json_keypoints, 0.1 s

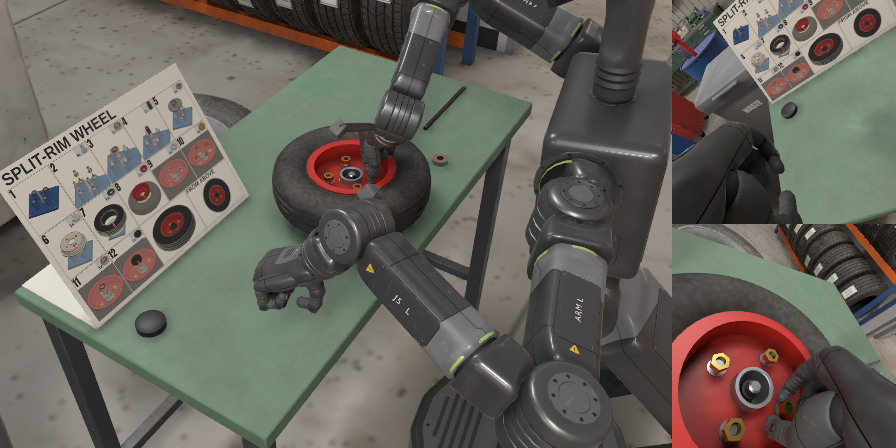R 415 -25 83, 0 1 -100, 58 -81 0, 7, tips 18 32 124, 16 65 126, 6 44 74, -10 40 66, -21 39 60. L 373 422 168, 0 0 -100, -100 0 0, 9, tips 18 -30 106, 18 -65 108, 6 -43 74, -10 -40 66, -21 -39 59. Base. Camera 42 1039 940, 29 -69 -66, -92 -39 0
{"right": {"points": [414.5, -25.2, 203.1, 406.9, -13.6, 83.1, 422.7, -35.6, 83.1], "thumb": [17.6, 32.4, 124.1], "index": [15.5, 65.4, 125.6], "middle": [6.3, 43.7, 74.2], "ring": [-9.8, 40.1, 66.0], "little": [-21.3, 39.3, 59.9]}, "left": {"points": [372.6, 421.9, 288.3, 358.3, 421.9, 168.3, 387.7, 421.9, 168.4], "thumb": [17.6, -29.5, 106.2], "index": [17.9, -64.6, 107.7], "middle": [6.4, -43.3, 74.0], "ring": [-9.9, -40.5, 66.2], "little": [-21.5, -38.7, 59.3]}, "base": [0.0, 0.0, 0.000]}

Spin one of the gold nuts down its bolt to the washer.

{"right": {"points": [402.4, -33.4, 203.0, 394.5, -21.5, 83.0, 410.4, -43.8, 82.9], "thumb": [15.5, 31.0, 124.5], "index": [15.3, 63.3, 125.1], "middle": [6.8, 43.8, 74.0], "little": [-21.1, 38.8, 59.5]}, "left": {"points": [372.5, 421.0, 288.7, 358.3, 421.1, 168.6, 387.9, 421.1, 168.8], "thumb": [17.5, -29.9, 106.3], "index": [17.9, -63.7, 107.7], "middle": [6.4, -43.3, 74.2], "ring": [-9.9, -40.3, 65.6], "little": [-21.5, -39.0, 58.7]}, "base": [-0.1, 0.2, 0.000]}
